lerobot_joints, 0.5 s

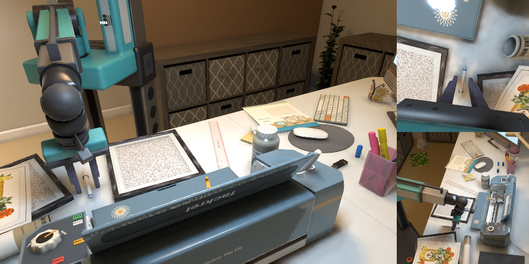R joints -41 83 124 -1 -99 -4, 480 367 15, -19 -20 -96, 71 -70 0, 34. Torso joints 575. Camera 919 828 473, -83 -29 -49, -31 95 -3
{"j1.pos": -41.1, "j2.pos": 82.7, "j3.pos": 123.9, "j4.pos": -1.3, "j5.pos": -98.7, "j6.pos": -4.3, "grip.pos": 27, "t1.pos": 574.9}

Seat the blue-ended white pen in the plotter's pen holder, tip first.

{"j1.pos": -41.1, "j2.pos": 82.7, "j3.pos": 123.8, "j4.pos": -1.3, "j5.pos": -98.7, "j6.pos": -4.3, "grip.pos": 0, "t1.pos": 574.9}
